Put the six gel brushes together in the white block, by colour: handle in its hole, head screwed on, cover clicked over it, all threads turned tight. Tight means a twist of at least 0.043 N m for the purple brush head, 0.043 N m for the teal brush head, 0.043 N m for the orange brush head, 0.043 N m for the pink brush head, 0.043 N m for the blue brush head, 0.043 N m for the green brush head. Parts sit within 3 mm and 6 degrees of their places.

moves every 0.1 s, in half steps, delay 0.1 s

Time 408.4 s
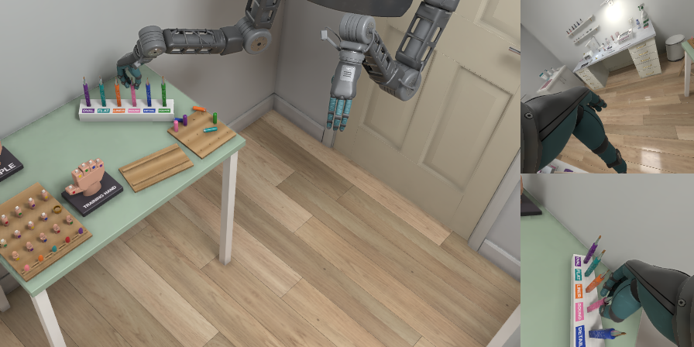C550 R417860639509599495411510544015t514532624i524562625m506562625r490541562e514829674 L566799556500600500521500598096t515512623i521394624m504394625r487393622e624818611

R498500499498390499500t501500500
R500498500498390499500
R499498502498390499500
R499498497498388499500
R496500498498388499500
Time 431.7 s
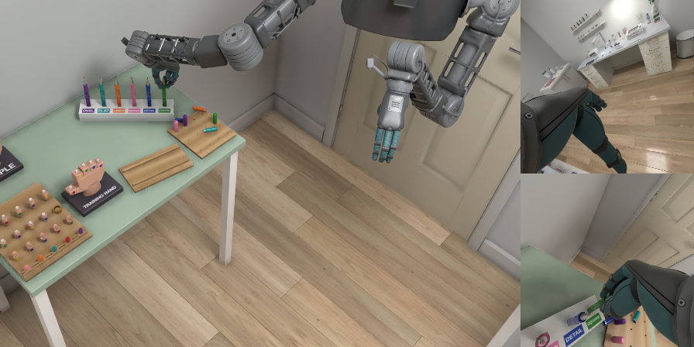C550 R443861641491599494583511555006t515537624i524558625m506557625r489543556e503777588 L593799530500600500521500598096t515512623i521394624m504394625r487393622e651818585

R499502497497612501500
R498500499498612499500
R500500500498588499500e463476540
R500500500500544500500
R499500497500512500500t502508497i499496499m500496498
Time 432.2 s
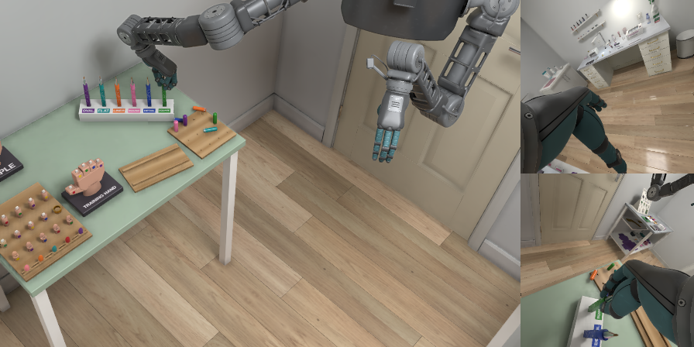C550 R443861641490599502595511471006t515537624i524558625m506557625r489543556e489771602 L593799531500600500521500598096t515512623i521394624m504394625r487393622e651818585

Rt501506498i499497499m500497498
hold
Rt501504499i500498499m500498499
R500500500500496500500t500501500i500499500m500499500
R500500500500482500500t500499500i500501500m500501500
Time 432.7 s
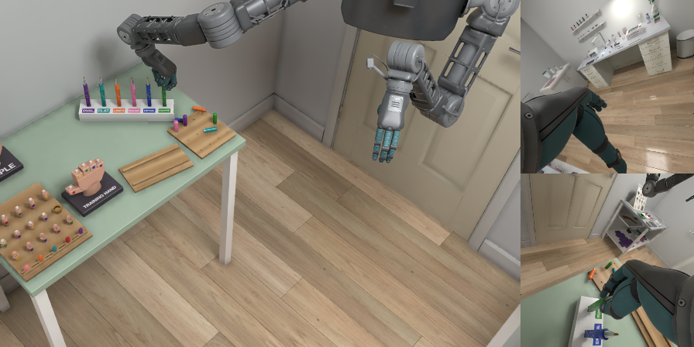C550 R443861641490599503595510470007t515536624i524558625m506558624r489543556e489770602 L593799530500600500521500598096t515512623i521394624m504394625r487393622e651818585

R499500502500444500500t500497500i500504500m500503500
R500500500499408502500m500503500
R500500500502390501500e549524447
R500500500502388501500t500498500r500499503
R499500502502388501500m500501500r500499505
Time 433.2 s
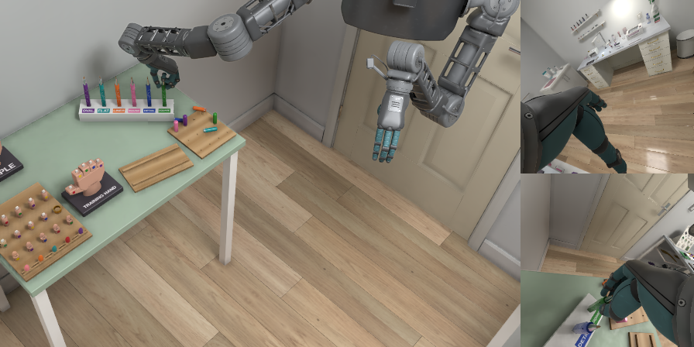C550 R443861641489599496593512534013t514533624i524562625m506561625r489543556e495774595 L593798530500600500521500598096t515512623i521394624m504394625r487393622e651818585

R500500500500388500500r500499505e571518444
R501500498501388498500r501499506
R498498499502388501500r501499505e569508452
R500500500502388501500
R500500500502392501500
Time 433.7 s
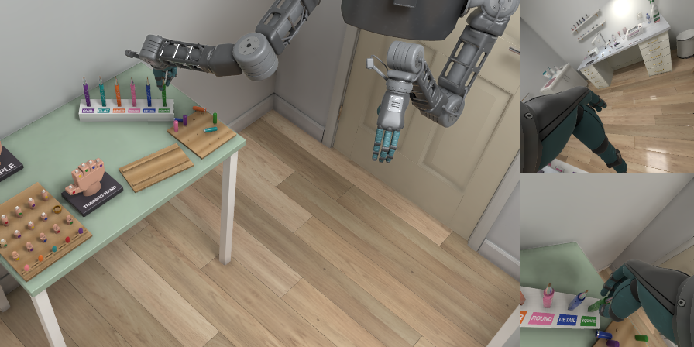C550 R443861641497599489521512597015t514532624i524562625m506562625r490541564e513779582 L593799530500600500521500598096t515512623i521394624m504394625r487393622e651818585

R500500500502402501500r500500501
R500500500502412501500
R499500502503418499500e523508493
R500500500501420498500
R500500500500420500500e532552512
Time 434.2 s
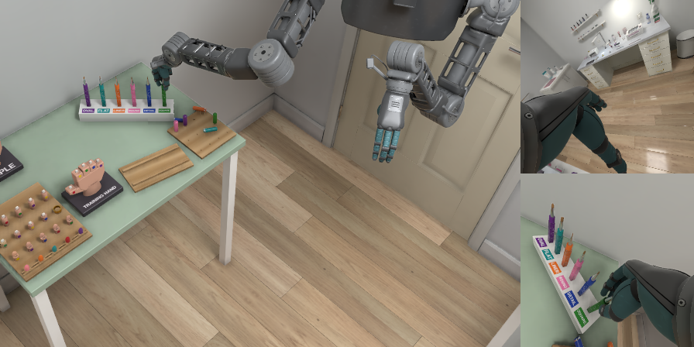C550 R443861641505599491443511582015t514532624i524562625m506562625r490541566e523779576 L593799530500600500521500598096t515512623i521394624m504394625r487393622e651818585

R500500500500412500500
R500502500500402500500
R498500499500394500500
R499500497500388500500
R501500498500414500500
